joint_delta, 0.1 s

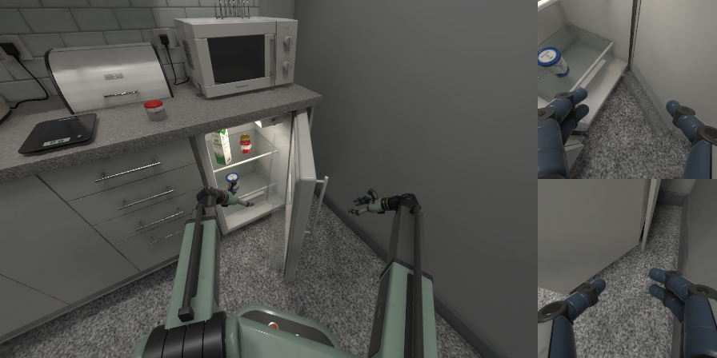R joints 19 79 266 47 -77 -2, 766 -237 461, 33 64 -69, 89 -46 0, 54, tips 0 -36 146, 12 35 147, -12 35 147. L joints 26 82 33 39 -55 29, 615 310 526, 66 -24 -71, -33 -94 1, 99, tips 0 59 145, 12 -58 147, -12 -58 147. Torso joints 249. Camera 41 22 1226, 72 19 -67, 26 -97 0

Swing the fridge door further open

R500499500500501499501t500500500i500500500m500500500 L500499500500500499501t500500500i500499499m500499499 T477
